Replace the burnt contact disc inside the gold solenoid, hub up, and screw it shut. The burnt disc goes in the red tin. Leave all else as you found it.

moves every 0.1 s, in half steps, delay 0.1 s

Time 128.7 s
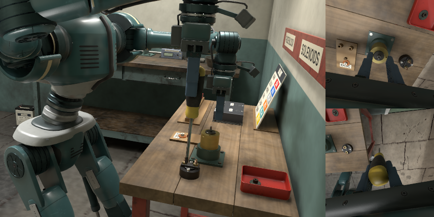C517 R515536395500600501488501401029e445501375 L544570472501600500476500403030e541523544

L438502595
L440500594
L440504594e477500591
L441514591e472502586
L451542575e470514574
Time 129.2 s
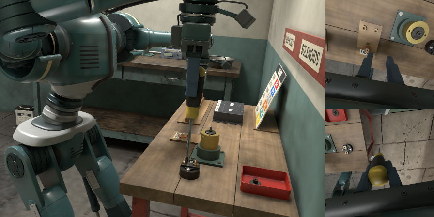C517 R515536395500600501488500401029e445501375 L528571497501600500476500403030e538524569

L467572553
L481584528500500504500
L492576511
L498558501
L500542500
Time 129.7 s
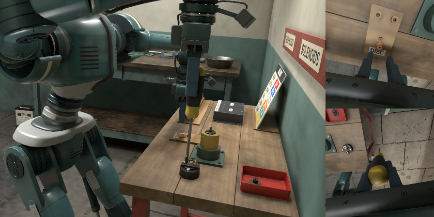C517 R515536395500600500488500401029e445501376 L522589506499600500476500403030e532531581

L500520500
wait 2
L500500500
hold
L502504499
L502508499
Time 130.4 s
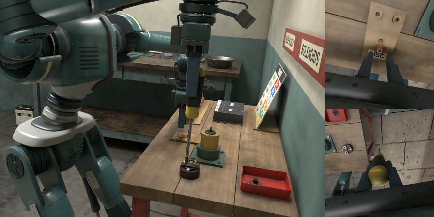C517 R515536395500600500488500401029e445501376 L522593506499600500476500403030e532533581

L503514501
L504520500
L504524500
L503526501
L501522502
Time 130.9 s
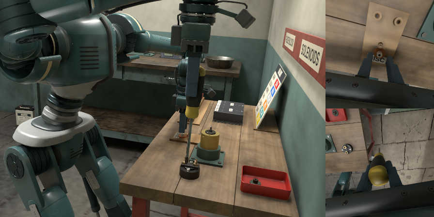C517 R515536395500600500488500401029e445501376 L523597506499600500476500403030e532535581

L500518500
L500514500
L500510500
hold
hold
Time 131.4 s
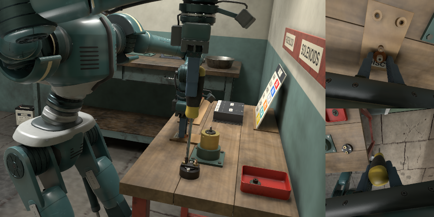C517 R515536395500600500488500401029e445501376 L523601506499600500476500403030e532537581

L500500500500500500470
hold
hold
hold
hold
hold
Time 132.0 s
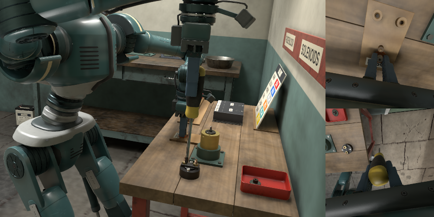C517 R515536395500600500488500401029e445501376 L523601506499600500476500403013e532537581

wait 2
L500484500
L500464500
L502436499
L502414499
L504398494
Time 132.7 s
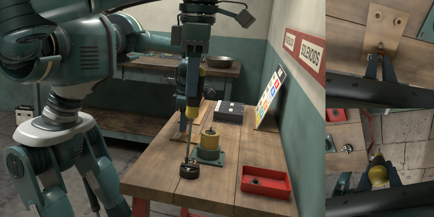C517 R515536395500600500488500401029e445501376 L523594506499600500476500403012e532534581

L506400486502500499500
L519418459
L534442431
L543472413
L545490405
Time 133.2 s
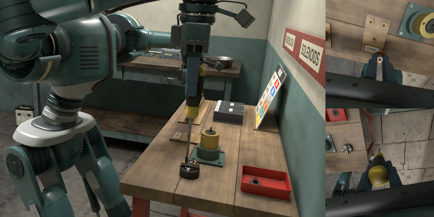C517 R514536395500600500488500401029e445501376 L527572498500600501476501403012e536526572

L547500404499500498500
L547504404
L539514419
L530522440
L518528466
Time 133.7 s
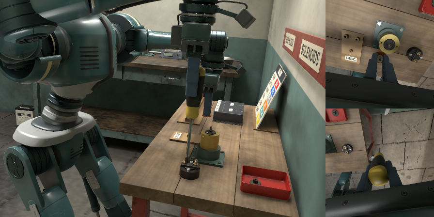C517 R515536395500600500488500401029e445501376 L538571475499600501476501403012e541525549

L507526487
L501518497
hold
hold
hold
